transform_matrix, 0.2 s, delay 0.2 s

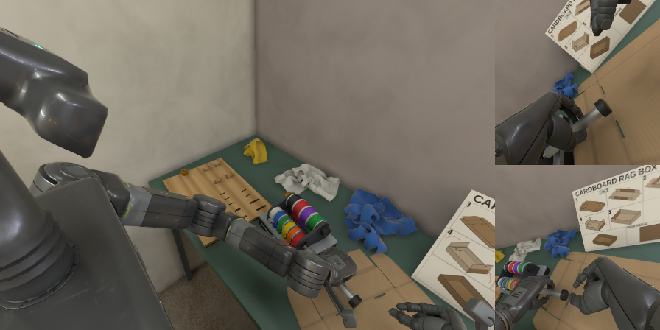R 450 -226 185, -5 78 -62, 96 -14 -26, 3, tips 15 34 124, 16 60 126, 6 44 75, -10 40 66, -21 39 59. L 468 -82 80, 20 13 -97, -97 15 -18, 16, tips 16 -31 124, 24 -62 125, 7 -62 125, -10 -43 56, -22 -42 51. Base. Camera 71 -235 741, 48 64 -60, 79 -61 -3
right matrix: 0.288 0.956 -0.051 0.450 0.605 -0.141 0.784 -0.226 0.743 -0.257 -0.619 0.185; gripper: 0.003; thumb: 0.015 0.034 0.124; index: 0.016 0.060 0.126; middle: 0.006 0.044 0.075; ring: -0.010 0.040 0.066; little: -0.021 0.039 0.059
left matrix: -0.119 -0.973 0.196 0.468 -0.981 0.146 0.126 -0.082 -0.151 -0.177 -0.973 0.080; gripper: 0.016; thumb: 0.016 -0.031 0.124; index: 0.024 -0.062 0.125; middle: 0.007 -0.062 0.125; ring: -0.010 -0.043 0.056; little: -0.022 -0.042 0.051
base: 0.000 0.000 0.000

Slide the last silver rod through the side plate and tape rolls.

right matrix: 0.288 0.956 -0.051 0.450 0.606 -0.141 0.783 -0.226 0.742 -0.256 -0.620 0.185; thumb: 0.015 0.033 0.125; middle: 0.006 0.043 0.075; ring: -0.010 0.040 0.067; little: -0.021 0.039 0.060
left matrix: -0.149 -0.969 0.196 0.468 -0.980 0.171 0.100 -0.083 -0.131 -0.177 -0.975 0.081; gripper: 0.001; thumb: 0.018 -0.060 0.112; index: 0.022 -0.050 0.121; middle: 0.005 -0.044 0.116; little: -0.021 -0.042 0.051
